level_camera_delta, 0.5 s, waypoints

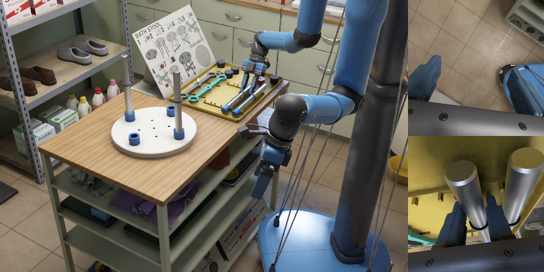R 178 1021 1865, -30 84 -46, 84 1 -54, 30. L 136 816 995, -30 95 -7, 17 12 98, 94. Base. Camera 1047, 0 56 83, 100 1 0

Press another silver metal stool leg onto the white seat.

R494487496500500500470 L500500501 B500500500
